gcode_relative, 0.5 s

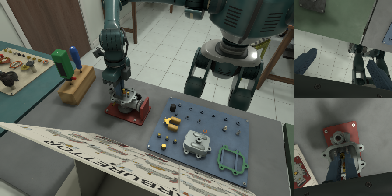R 462 -382 99, 0 0 -100, -100 2 0, 10. L 331 366 307, 0 0 -100, 0 -100 0, 110. Base. Camera 861 -113 563, -63 -25 -73, -37 93 0

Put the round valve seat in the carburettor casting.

T1 G91 G1 X-1.0 Y0.2 Z-8.1 A0.0 B0.0 C0.0 S7.0
